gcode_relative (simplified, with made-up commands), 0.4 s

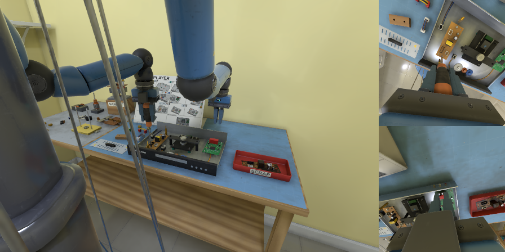R 460 -393 115, 0 0 -100, -42 -91 0, 11. L 392 -85 162, 0 0 -100, -13 -99 0, 29. Base. Camera -272 -214 436, 90 -6 -43, -6 -100 1

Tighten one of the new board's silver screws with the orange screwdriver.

T2 G91 G1 X0.5 Y0.5 Z-0.1 A0.1 B0.3 C-18.4 S0.1
